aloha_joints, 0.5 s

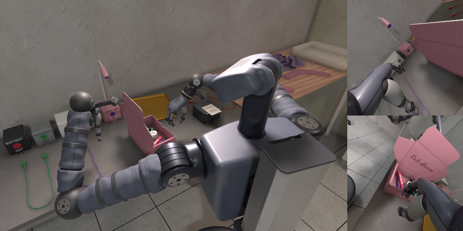R joints 93 16 -91 87 112 -57 -32, 482 93 907, -1 2 -100, -13 99 2, 31, tips 15 24 124, 24 69 125, 7 70 125, -10 40 66, -22 39 59. L joints 9 70 32 119 75 -100 18, 414 449 1004, 0 0 -100, -100 0 0, 96, tips 15 12 123, 23 -106 124, 6 -106 125, -10 -40 66, -21 -39 60. Torso joints 581. Base. Camera -374 340 1588, 78 -21 -58, -28 -96 -2
[0.154, 1.213, 0.557, 2.085, 1.312, -1.754, 0.309, 1.00, 0.015, 0.012, 0.123, 0.023, -0.106, 0.124, 0.006, -0.106, 0.125, -0.010, -0.040, 0.066, -0.021, -0.039, 0.060, 1.620, 0.286, -1.580, 1.524, 1.960, -0.992, -0.560, 0.33, 0.015, 0.024, 0.124, 0.024, 0.069, 0.125, 0.007, 0.070, 0.125, -0.010, 0.040, 0.066, -0.022, 0.039, 0.059, 0.581, 0.000, 0.000, 0.000]

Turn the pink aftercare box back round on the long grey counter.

[0.154, 1.214, 0.556, 2.085, 1.313, -1.754, 0.310, 1.00, 0.015, 0.012, 0.123, 0.023, -0.106, 0.124, 0.006, -0.106, 0.125, -0.010, -0.040, 0.066, -0.022, -0.039, 0.059, 1.554, -0.067, -1.493, 0.878, 2.100, -1.211, -1.024, 0.22, 0.015, 0.029, 0.124, 0.023, 0.064, 0.125, 0.007, 0.066, 0.125, -0.010, 0.041, 0.065, -0.021, 0.039, 0.059, 0.581, 0.000, 0.000, 0.000]
